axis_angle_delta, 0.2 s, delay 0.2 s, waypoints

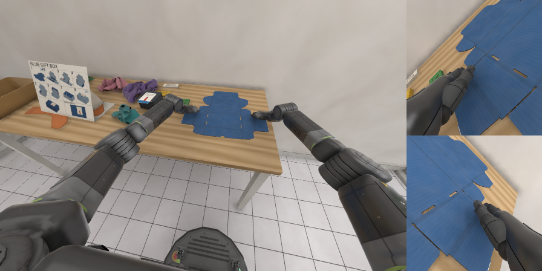R 711 -210 797, 0 0 -100, 98 21 0, 30, tips 56 103 74, 27 144 97, 5 153 102, -18 145 98, -40 120 88. L 704 209 797, 0 0 -100, -98 18 0, 30, tips 56 -104 74, 27 -144 97, 4 -153 102, -18 -145 98, -40 -121 88. Base. Head 10 45. Camera 103 13 1358, 66 12 -75, 17 -99 -1

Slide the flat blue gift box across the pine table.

right position: 0.0 0.1 -0.6; gripper: 3.1; thumb: 0.0 0.0 0.1; middle: 0.0 0.0 0.0; ring: 0.0 0.0 0.0; little: -0.1 0.2 -0.3
left position: 0.0 0.1 -0.6; rotation: 0.55 0.81 -0.23 0.6; thumb: 0.0 0.0 0.1; middle: 0.1 0.0 0.0; ring: 0.0 0.0 0.0; little: -0.1 -0.2 -0.3
base: 0.0 0.0 0.0
head: -0.1 -0.1
